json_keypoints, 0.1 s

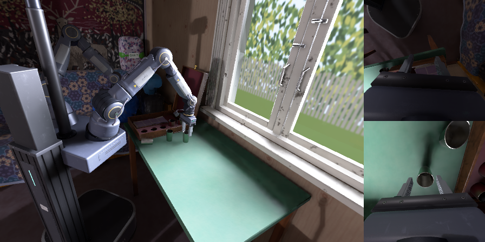R 437 -473 76, 0 1 -100, 58 81 0, 62. L 373 11 152, 0 0 -100, 85 52 0, 55. Base. Camera -550 -783 669, 84 30 -45, 36 -93 6
{"right": {"points": [436.8, -473.6, 195.9, 412.7, -506.2, 75.8, 460.4, -439.6, 76.0]}, "left": {"points": [373.3, 11.0, 272.0, 405.5, 30.9, 152.0, 341.3, -8.5, 151.9]}, "base": [0.0, 0.0, 0.000]}

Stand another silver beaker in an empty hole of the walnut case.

{"right": {"points": [436.5, -472.4, 182.8, 414.1, -504.3, 62.6, 460.0, -440.2, 62.9]}, "left": {"points": [373.5, 11.4, 272.0, 405.6, 31.3, 152.0, 341.5, -8.2, 151.9]}, "base": [0.0, 0.1, 0.000]}
